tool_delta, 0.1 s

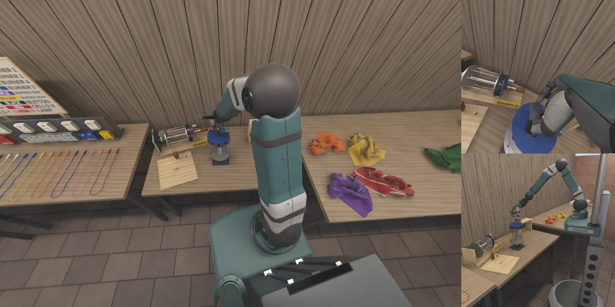R -103 598 606, -31 95 1, 1 0 100, 13, tips 17 25 107, 18 61 109, 6 44 65. Camera 926, 0 82 58, 100 0 0

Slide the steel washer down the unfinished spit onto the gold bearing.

R474510493499500505487t499501499i501495497m500500500
